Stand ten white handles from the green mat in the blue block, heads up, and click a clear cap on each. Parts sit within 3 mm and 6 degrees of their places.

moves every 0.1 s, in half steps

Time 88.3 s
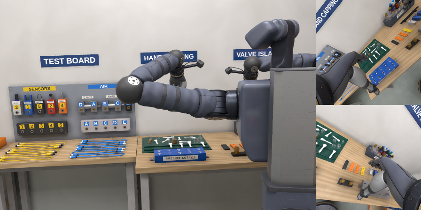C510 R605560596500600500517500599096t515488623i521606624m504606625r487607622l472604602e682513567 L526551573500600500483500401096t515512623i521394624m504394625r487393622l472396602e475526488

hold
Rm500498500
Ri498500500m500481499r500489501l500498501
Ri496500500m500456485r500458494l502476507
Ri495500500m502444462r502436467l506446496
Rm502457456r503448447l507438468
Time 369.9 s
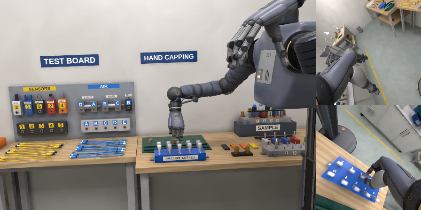C510 R523599586499596528503528404001t515535624i516557626m506545563r490543556l478542551e590541628 L554505408500600500600500504096t515512623i521394624m504394625r487393622l472396602e647481375

R499502502493506502500
R500506500494506500500
R500508500
R500506503
R500504503497500500500
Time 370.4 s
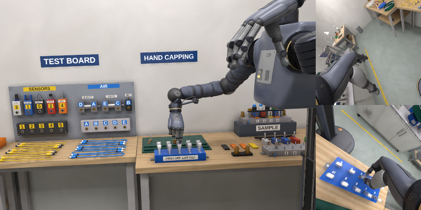C510 R523601587500597525500525403001t515535624i516557626m506545563r490543556l478542551e592541628 L554505408500600500600500504096t515512623i521394624m504394625r487393622l472396602e647481375

R499502507484500500500
R501502511472500499500
R501506514464500498500
R501508511464500498500
R498510506477500499500
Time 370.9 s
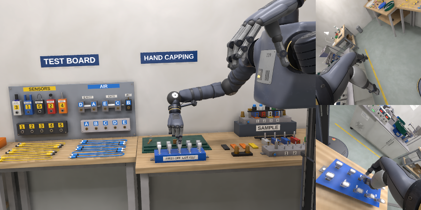C510 R523602588500600499500499400001t515535624i516557626m506545563r490543556l478542551e595542628 L554505408500600500600500504096t515512623i521394624m504394625r487393622l472396602e647481375

R499512502
R500512500
R501512498
R500512500
R502512501
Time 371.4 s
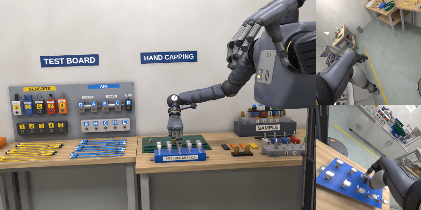C510 R523606588500600498500498400001t515535624i516557626m506545563r490543556l478542551e595544627 L554505408500600500600500504096t515512623i521394624m504394625r487393622l472396602e647481375

R500510503
hold
hold
hold
Rt501506499i500494499
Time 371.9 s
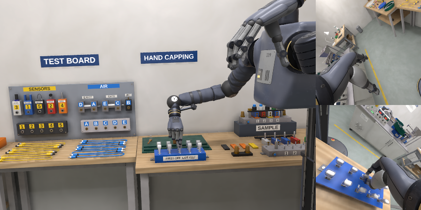C510 R523607588500600498500498400001t515535624i516557626m506545563r490543556l478542551e595545626 L554505408500600500600500504096t515512623i521394624m504394625r487393622l472396602e647481375

Rt500501500i500499500
Rt500499500i500501500
Rt500497499i500502499
Rt500496499i500503499
Rt500494500i499506500m500500502r500499501l500499501
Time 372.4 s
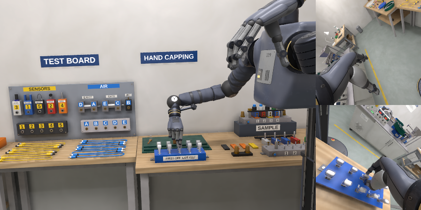C510 R523607588500600498500498400006t515531624i516560625m506545563r490543556l478542551e595545626 L554505408500600500600500504096t515512623i521394624m504394625r487393622l472396602e647481375

Rt500496500m500499505r500499502l501497503
Rt500498500i499504500m500499504r500498506l500499504
Rm500499507r500499504l500499503
Rl500499506
R500496500m500500505r500498503l501499504
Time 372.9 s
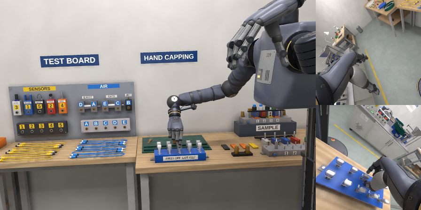C510 R523606588500600498500498400011t515529624i515566625m506543571r490541561l478539557e595545626 L554505408500600500600500504096t515512623i521394624m504394625r487393622l472396602e647481375

R500492500r500498503l501500504
R500486500m500500502r500499503
R500478500m500500502r500500502
R500470500l500500501
R501466498r500501502
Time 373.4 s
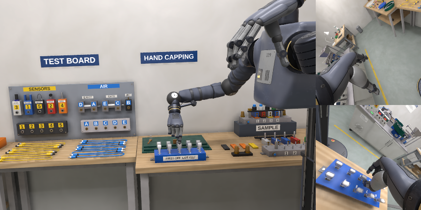C510 R523601588500600498500498400011t515528624i515566625m506543574r490539565l479539559e595542628 L554505408500600500600500504096t515512623i521394624m504394625r487393622l472396602e647481375

R501470498
R500484500
hold
hold
hold
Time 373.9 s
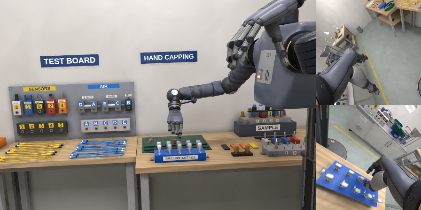C510 R523598588500600498500498400011t515528624i515565625m506543574r490540566l479539560e595541629 L554505408500600500600500504096t515512623i521394624m504394625r487393622l472396602e647481375

hold
hold
B501500500
B510500500
B524500500
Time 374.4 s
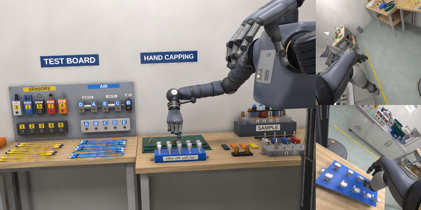C510 R522598588500600498500498400011t515528624i515565625m506543574r490540566l479539560e594541629 L553504408499600500600501504096t515512623i521394624m504394625r487393622l472396602e646481375

R494502500 B540500501
B551500501
B557500501
B556500501
B549500501
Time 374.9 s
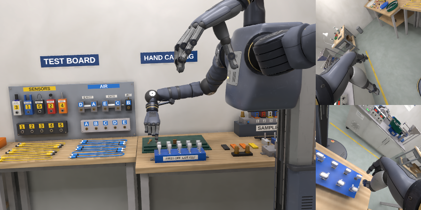C510 R492598587501600498500498400011t515528624i515565625m506543574r490540566l479539560e568541628 L523505406500600500600500504096t515512623i521394624m504394625r487393622l472396602e620481374

B538500501
B523500501
hold
hold
hold
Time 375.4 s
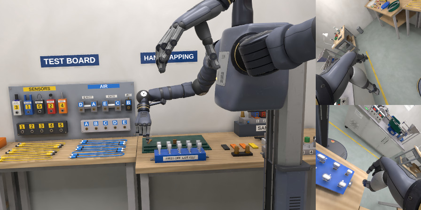C510 R485598587501600498500498400011t515528624i515565625m506543574r490540566l479539560e556541627 L516505406500600500600500504096t515512623i521394624m504394625r487393622l472396602e610481373

hold
hold
hold
hold
hold
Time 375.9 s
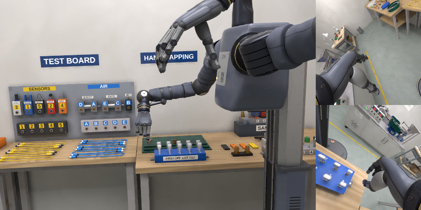C510 R485598587501600498500498400011t515528624i515565625m506543574r490540566l479539560e557541627 L516505406500600500600500504096t515512623i521394624m504394625r487393622l472396602e610481373

hold
hold
R498500514502508501500i500499500
R500500531503516503500i500499500
R502500547503524503500i500499500
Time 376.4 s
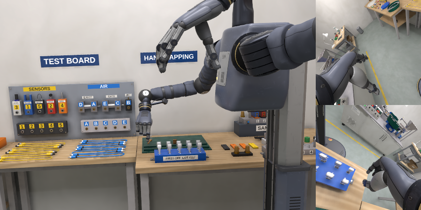C510 R485598591499600499493499400010t515528624i515565625m506543574r490540566l479539560e559539628 L516505406500600500600500504096t515512623i521394624m504394625r487393622l472396602e610481373

R503500558503532505500i500501500
R501504569505536507500i500501500
R500508579506534505500
R501510588506534505500
R500512595506536505500
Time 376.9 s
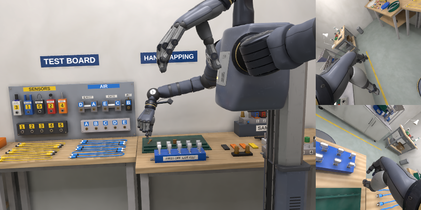C510 R485600612495600504462502408011t515528624i515566625m506543574r490540566l479539560e569533632 L516505406500600500600500504096t515512623i521394624m504394625r487393622l472396602e610481373

R502514599506536505500
R501514603506534505500
R501516606506534505500
R501518606506536505500e508506497
R501520606506536505500e501504498
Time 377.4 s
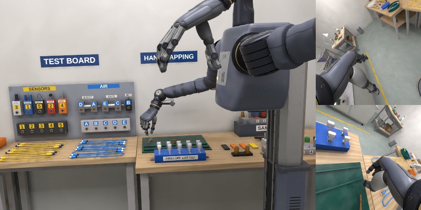C510 R485604640493599511434503425011t515528624i515566625m506543574r490540566l479539560e574534630 L516505406500600500600500504096t515512623i521394624m504394625r487393622l472396602e610481373

R501520606506534505500
R499518602506534505500
R499518597506536505500
R500518589506536505500
R501518582506536505500
